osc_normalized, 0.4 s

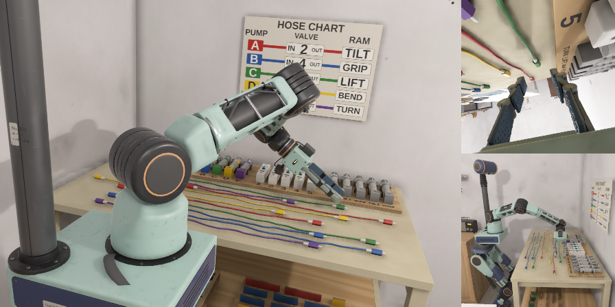R 600 -318 851, -5 -82 -57, 100 -6 -1, 50. Camera -521 -281 1295, 92 24 -31, 28 -96 7

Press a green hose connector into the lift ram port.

[0.007, -0.014, -0.065, -0.003, 0.001, 0.028, 0.58]
